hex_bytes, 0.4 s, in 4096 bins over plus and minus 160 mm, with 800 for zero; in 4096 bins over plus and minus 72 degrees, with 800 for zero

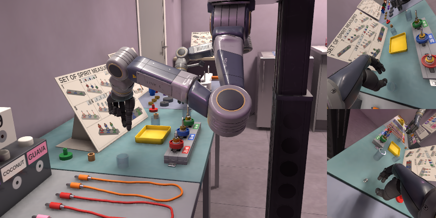R 78 390 1464, 0 100 0, -25 0 -97, 24, tips 15 27 125, 24 67 126, 7 66 125, -10 40 66, -21 39 60. L -124 314 909, 0 100 0, 26 0 -96, 20, tips 15 -29 124, 23 -65 125, 7 -64 125, -10 -40 66, -22 -40 59. Base. Camera 447, -1 28 96, 100 4 0

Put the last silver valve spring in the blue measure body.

8298067EF8017FB800BF480080080080080080080080080080080080080080080082481B7F28037FC800C958008008008008008008008008008008008008008008005C080480F
